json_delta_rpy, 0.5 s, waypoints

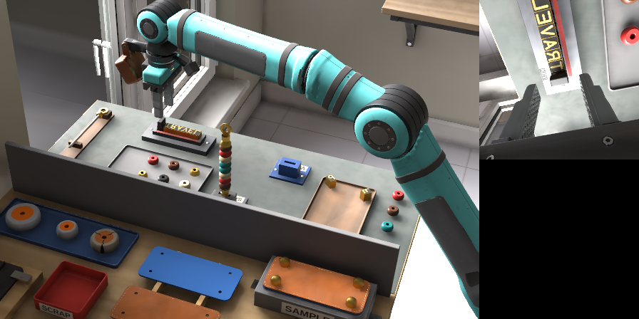R 992 -57 90, 0 0 -100, -12 99 0, 45. Base. Camera 137 1263 1127, 35 -71 -60, -89 -46 3

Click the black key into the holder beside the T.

{"arm": {"position": {"x": -48.5, "y": 2.9, "z": 54.9}, "rotation": {"roll": -0.1, "pitch": 0.0, "yaw": 0.0}}, "base": {"forward": -0.1, "left": 0.2, "turn_left": 0.0}}
